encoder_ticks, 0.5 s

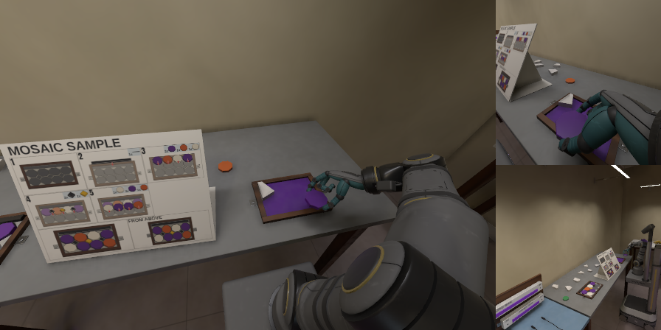R joints 25 -15 -33 121 40 93 -61, 260 -102 951, -15 63 -76, 97 23 0, 34, tips 13 8 104, 13 70 105, 6 38 53. Torso joints 369. Base. Head -12 44. Camera 19 140 1346, 71 -15 -69, -21 -98 0
2336,1876,1672,3422,2503,3108,1354,34,13,8,104,13,70,105,6,38,53,369,0,0,2048,1911,2547

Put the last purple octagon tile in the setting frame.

2336,1875,1673,3423,2502,3107,1356,18,14,21,104,14,58,104,6,37,53,369,-16,60,2049,1911,2547
